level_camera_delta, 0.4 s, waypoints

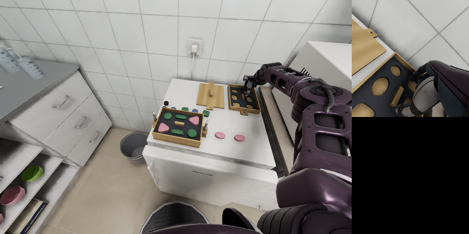R 389 450 568, 0 100 0, 22 0 98, 35, tips 13 6 105, 13 72 105, 6 36 62, -8 34 55, -18 33 50. Base. Camera 514, 0 77 64, 100 0 0

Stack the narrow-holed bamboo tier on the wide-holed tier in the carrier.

R501536500500500500492t500505500i500494500m500500500r500500500l500500500 B500500500
